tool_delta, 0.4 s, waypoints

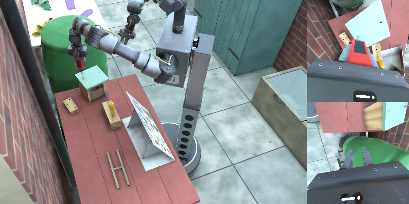R -175 1315 1667, -40 87 -28, -70 -49 -52, 27. L -413 1243 1394, -1 100 -1, 99 0 -13, 42. Base. Camera 1576, 3 75 66, 100 -4 0

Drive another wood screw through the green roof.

R498502503500500500500 L500499519499500501490 B500500500
